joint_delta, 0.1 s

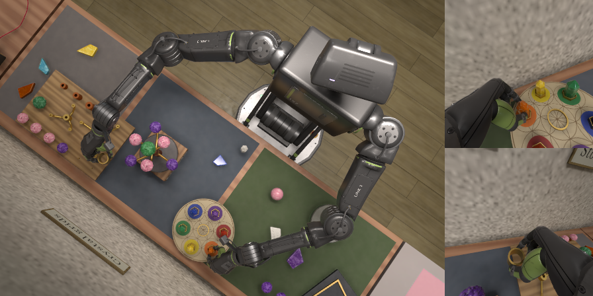R joints 58 58 -46 65 65 -52 43, 640 -477 182, 25 36 -90, 83 -55 1, 22, tips 15 20 124, 15 68 125, 7 45 62, -11 43 56, -22 42 51. L joints 71 17 -85 51 66 -35 48, 690 53 76, 2 -39 -92, -100 0 -2, 11, tips 16 -29 124, 16 -63 125, 7 -45 62, -10 -43 56, -22 -41 51. Torso joints 454. Base. Camera 443 -87 1452, -7 -5 -100, -60 80 0

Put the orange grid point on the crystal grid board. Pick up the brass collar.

R500501500501500500501485t502515497i502486496m500500500r500500500l501500500 L496498501496499504498489t501487497i502513496m500500500r500500500l500500500 B500500500
